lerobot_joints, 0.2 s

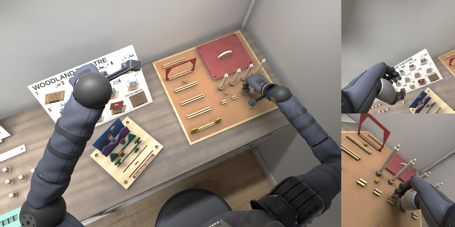R joints -22 54 20 102 48 -49 12, 447 -532 52, 9 -2 -100, 98 -20 9, 0, tips 15 42 124, 24 54 126, 6 55 125, -10 41 62, -21 40 56. L joints 98 13 -62 79 58 -103 55, 609 25 447, 0 0 -100, -100 0 0, 30, tips 15 -24 124, 21 -69 126, 4 -69 125, -12 -70 122, -27 -72 109. Torso joints 786. Base. Camera 249 27 1083, 28 -19 -94, -56 -83 0
{"right_j1.pos": -22.3, "right_j2.pos": 53.9, "right_j3.pos": 20.0, "right_j4.pos": 101.7, "right_j5.pos": 47.9, "right_j6.pos": -49.3, "right_j7.pos": 12.5, "right_grip.pos": 0, "right_thumb_x.pos": 15.3, "right_thumb_y.pos": 41.7, "right_thumb_z.pos": 124.4, "right_index_x.pos": 24.3, "right_index_y.pos": 54.3, "right_index_z.pos": 125.8, "right_middle_x.pos": 6.0, "right_middle_y.pos": 55.4, "right_middle_z.pos": 124.9, "right_ring_x.pos": -10.1, "right_ring_y.pos": 40.6, "right_ring_z.pos": 62.2, "right_little_x.pos": -21.0, "right_little_y.pos": 40.0, "right_little_z.pos": 55.7, "left_j1.pos": 98.4, "left_j2.pos": 12.9, "left_j3.pos": -62.1, "left_j4.pos": 79.0, "left_j5.pos": 57.9, "left_j6.pos": -102.8, "left_j7.pos": 55.5, "left_grip.pos": 31, "left_thumb_x.pos": 15.1, "left_thumb_y.pos": -24.4, "left_thumb_z.pos": 124.4, "left_index_x.pos": 21.0, "left_index_y.pos": -68.8, "left_index_z.pos": 125.6, "left_middle_x.pos": 4.1, "left_middle_y.pos": -69.2, "left_middle_z.pos": 125.4, "left_ring_x.pos": -12.4, "left_ring_y.pos": -70.2, "left_ring_z.pos": 121.7, "left_little_x.pos": -27.4, "left_little_y.pos": -72.3, "left_little_z.pos": 109.3, "t1.pos": 785.8, "forward.pos": 0.0, "left.pos": 0.0, "turn_left.pos": 0.0}

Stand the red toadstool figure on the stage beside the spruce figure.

{"right_j1.pos": -22.7, "right_j2.pos": 54.6, "right_j3.pos": 21.2, "right_j4.pos": 102.8, "right_j5.pos": 48.5, "right_j6.pos": -50.5, "right_j7.pos": 12.9, "right_grip.pos": 0, "right_thumb_x.pos": 17.2, "right_thumb_y.pos": 56.7, "right_thumb_z.pos": 118.9, "right_index_x.pos": 22.2, "right_index_y.pos": 46.1, "right_index_z.pos": 122.8, "right_middle_x.pos": 6.1, "right_middle_y.pos": 50.0, "right_middle_z.pos": 122.7, "right_ring_x.pos": -10.1, "right_ring_y.pos": 40.6, "right_ring_z.pos": 59.7, "right_little_x.pos": -20.5, "right_little_y.pos": 39.9, "right_little_z.pos": 54.2, "left_j1.pos": 98.4, "left_j2.pos": 12.9, "left_j3.pos": -62.1, "left_j4.pos": 79.0, "left_j5.pos": 57.9, "left_j6.pos": -102.8, "left_j7.pos": 55.5, "left_grip.pos": 30, "left_thumb_x.pos": 15.2, "left_thumb_y.pos": -24.4, "left_thumb_z.pos": 124.5, "left_index_x.pos": 20.9, "left_index_y.pos": -69.0, "left_index_z.pos": 125.6, "left_middle_x.pos": 4.1, "left_middle_y.pos": -69.1, "left_middle_z.pos": 125.4, "left_ring_x.pos": -12.5, "left_ring_y.pos": -70.1, "left_ring_z.pos": 121.7, "left_little_x.pos": -27.3, "left_little_y.pos": -72.1, "left_little_z.pos": 109.3, "t1.pos": 785.8, "forward.pos": 0.0, "left.pos": 0.0, "turn_left.pos": 0.0}
